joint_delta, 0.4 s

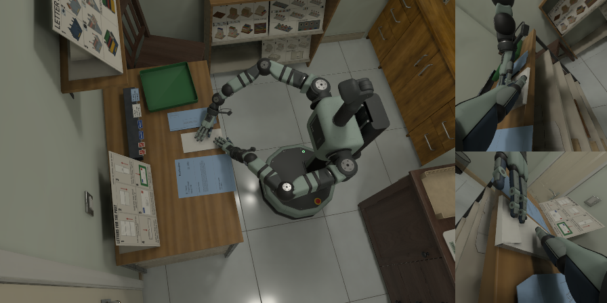R joints 91 43 64 70 16 -22 -97, 637 -202 796, 16 17 -97, 62 75 23, 25, tips 47 87 62, 22 121 81, 3 129 85, -15 122 81. L joints 89 16 79 82 37 4 -84, 546 -66 807, 5 -8 -100, -51 86 -9, 26, tips 47 -87 62, 23 -121 81, 4 -130 84, -15 -122 82. Torso joints 648. Base. Camera 804 616 2589, -13 -35 -93, -98 19 7

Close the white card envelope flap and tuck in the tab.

R498486492479512489499485t500500500i500500500m500487512r500499500 L488490489478490497491499i500501500m499503503r500499499 B500500500
